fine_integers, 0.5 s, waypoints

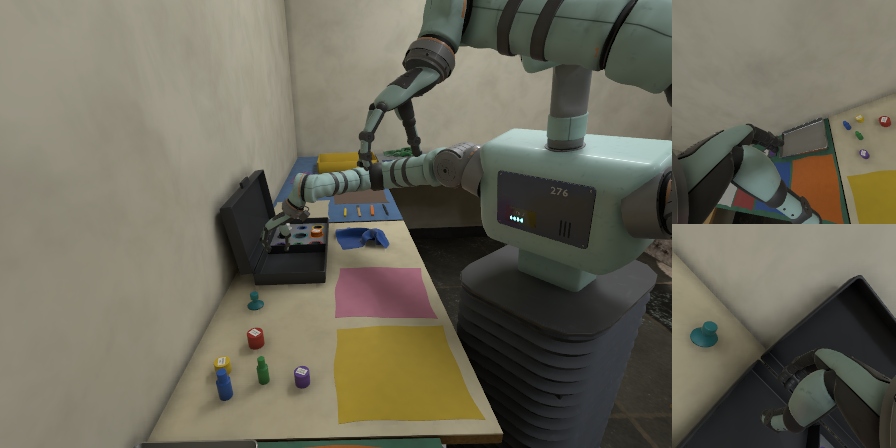R 470 -548 102, 0 -1 -100, 81 -59 0, 38, tips 12 14 104, 18 65 105, 3 65 105. L 497 -39 448, 0 0 -100, -100 0 0, 81, tips 13 10 103, 18 -89 104, 3 -90 105. Base. Camera 836 326 548, -51 -77 -38, -82 56 -4
46995,-54765,10199,27943,14231,-68,3784,1248,1429,10449,1751,6456,10522,313,6489,10526,49694,-3867,44829,-22212,22213,56,8060,1269,1029,10332,1783,-8902,10426,343,-8952,10525,0,0,0

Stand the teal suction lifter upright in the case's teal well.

58895,-45987,7837,26226,17219,40,3778,1254,1408,10450,1726,6441,10523,316,6496,10523,49708,-3862,44836,-22213,22217,58,8060,1268,1029,10332,1784,-8902,10426,343,-8952,10525,17,15,4
